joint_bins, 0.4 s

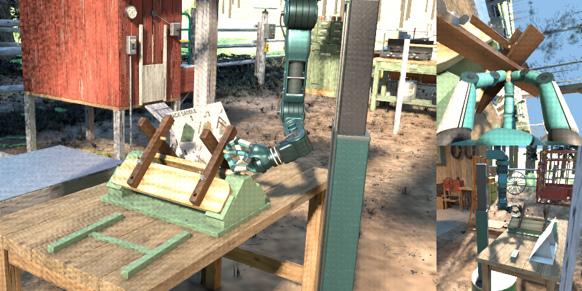R joints -97 -11 97 -60 -91 143, 282 172 207, 91 -41 0, -27 -58 77, 6, tips 0 -14 147, 10 6 145, -7 4 145. Torso joints 799. Base. Camera 87 1793 641, 14 -96 -25, -99 -15 4

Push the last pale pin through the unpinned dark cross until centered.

127 128 127 128 128 129 32 128 110 138 150 141 143 107 140 144 128 128 128 128
